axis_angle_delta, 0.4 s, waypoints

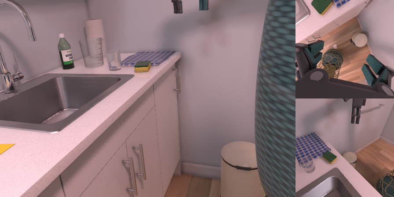R 725 -112 1154, 0 0 -100, 0 -100 0, 112. Camera -193 500 1209, 86 -36 -36, -41 -91 -9

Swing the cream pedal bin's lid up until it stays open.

position: -0.2 -1.5 -4.7; rotation: -0.95 -0.18 0.24 9.8; gripper: 10.4
